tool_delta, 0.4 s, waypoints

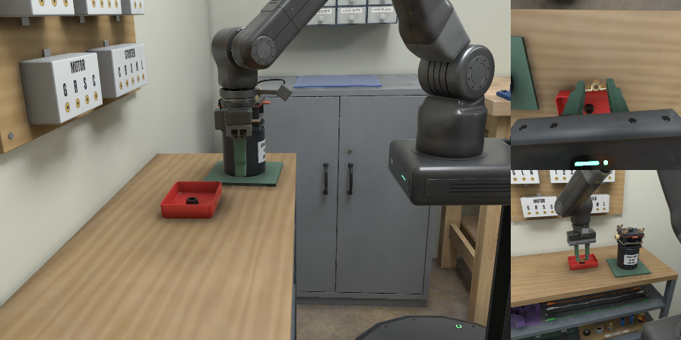R -36 281 928, 0 100 0, 1 0 -100, 31. Camera 370, -1 30 96, 100 3 0

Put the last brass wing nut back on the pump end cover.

R492423378500501454469
